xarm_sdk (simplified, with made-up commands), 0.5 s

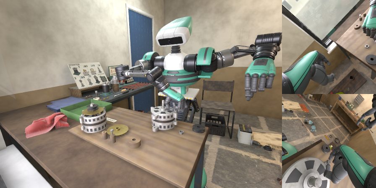R 411 138 102, 0 -1 -100, -32 95 -1, 7, tips 18 31 106, 18 63 108, 6 43 74, -10 40 66, -21 39 59. L 400 416 221, 0 1 -100, -98 21 0, 19, tips 15 -23 124, 15 -71 125, 6 -44 74, -10 -40 66, -21 -39 60. Base. Camera 1018 360 371, -79 -56 -25, -57 82 -5
right.set_servo_cartesian([410.6, 138.2, 101.9, -179.3, -0.3, -161.2])
right.set_gripper_position(64)
right.move_thumb(17.6, 30.8, 106.3)
right.move_index(18.2, 63.0, 108.1)
right.move_middle(6.4, 43.1, 74.3)
right.move_ring(-9.8, 40.5, 66.1)
right.move_little(-21.5, 38.8, 59.2)
left.set_servo_cartesian([399.5, 416.1, 220.9, 179.9, 0.5, -101.9])
left.set_gripper_position(167)
left.move_thumb(15.1, -23.2, 124.0)
left.move_index(15.2, -70.6, 125.4)
left.move_middle(5.9, -43.6, 74.0)
left.move_ring(-9.9, -39.6, 66.0)
left.move_little(-20.9, -38.7, 59.9)
base.move(0.0, 0.0, 0.0)

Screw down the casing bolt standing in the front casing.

right.set_servo_cartesian([409.6, 139.4, 102.5, -179.7, -0.1, -107.2])
right.move_thumb(17.7, 30.8, 106.3)
right.move_index(19.0, 63.7, 108.1)
right.move_middle(6.4, 43.1, 74.5)
right.move_ring(-9.9, 40.2, 65.3)
right.move_little(-21.4, 38.9, 59.1)
left.set_servo_cartesian([399.4, 416.4, 220.8, 179.9, 0.4, -101.9])
left.set_gripper_position(170)
left.move_thumb(14.9, -22.8, 124.3)
left.move_index(15.0, -70.8, 125.3)
left.move_middle(5.8, -43.5, 73.9)
left.move_ring(-10.0, -40.0, 65.4)
left.move_little(-20.6, -38.6, 59.8)
base.move(0.1, -0.1, 0.0)
